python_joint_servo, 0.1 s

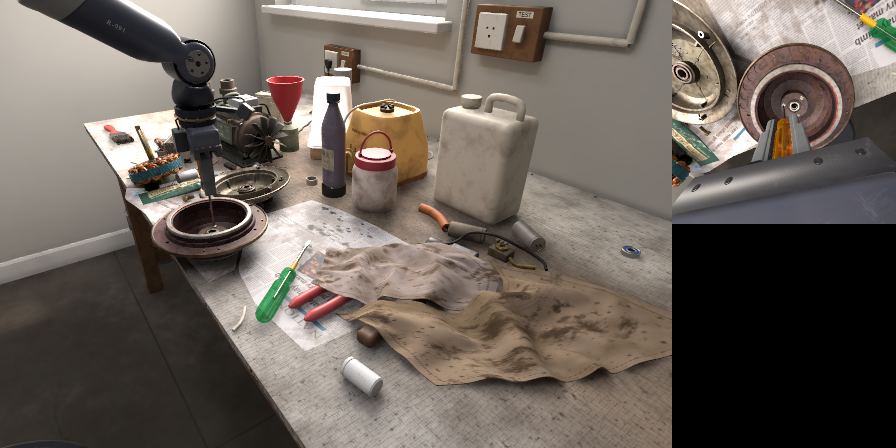R joints -5 51 72 0 57 -167, 587 47 121, 0 0 -100, -15 -99 0, 19. Torso joints 505. Base. Camera 356 -702 461, 50 71 -49, 82 -57 0
arm.servo_j([-0.088, 0.886, 1.263, 0.003, 0.991, -2.909])
arm.gripper.move(0.019)
torso.move(0.505)
base.move(0.000, 0.000, 0.000)

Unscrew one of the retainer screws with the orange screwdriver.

arm.servo_j([-0.088, 0.884, 1.256, 0.000, 1.006, -2.588])
arm.gripper.move(0.000)
